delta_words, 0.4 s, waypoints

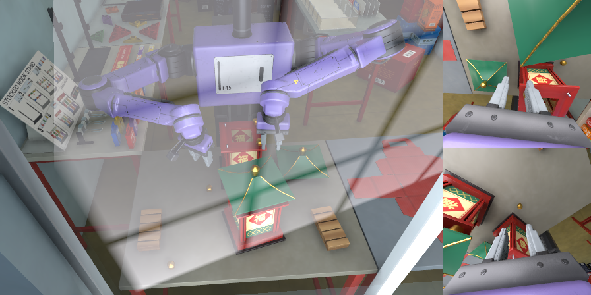R -89 758 739, 12 97 22, -85 -1 52, 38. L 131 733 769, 3 99 10, -99 2 11, 36. Base. Camera 971, -3 69 72, 100 4 0

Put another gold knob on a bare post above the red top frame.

R left 66 down 74 near 138 tipnear 7 cw 4 tipleft 5 L left 158 down 32 near 21 tipaway 4 cw 1 B500500500
